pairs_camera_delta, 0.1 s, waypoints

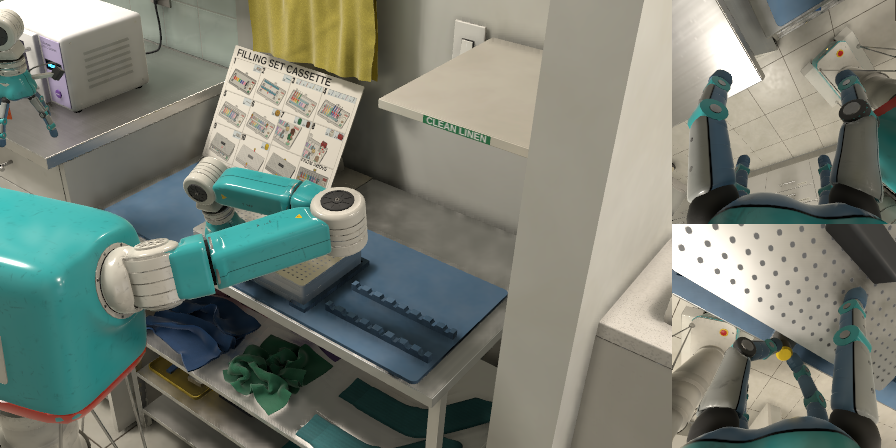R -200 75 1675, 19 73 66, 64 41 -64, 11, tips 0 -12 122, 81 0 120, 0 13 123, -75 0 122. L -660 -206 1744, 0 84 55, 94 19 -29, 126, tips 0 73 123, 73 0 123, 0 -73 123, -73 0 123. Base. Camera 1789, 0 -84 -55

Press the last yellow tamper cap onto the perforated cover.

R: position x=+0 y=+5 z=+4 rotation rx=-0.1 ry=-0.9 rz=-0.1 grip=-11 thumb thumb_x=+0 thumb_y=+20 thumb_z=-14 index index_x=+4 index_y=+0 index_z=-3 middle middle_x=+0 middle_y=-29 middle_z=-22 ring ring_x=+0 ring_y=+0 ring_z=+0 | L: position x=+0 y=+0 z=-1 rotation rx=-0.1 ry=+0.0 rz=+0.0 | base forward=-1 left=+0 turn_left=+0.0
